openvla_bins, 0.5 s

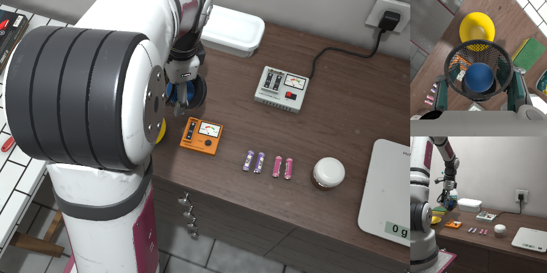R -68 -92 805, -16 45 88, -35 -86 37, 77. Camera 834, -2 -39 -92

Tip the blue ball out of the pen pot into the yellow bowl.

130 134 141 148 178 107 138
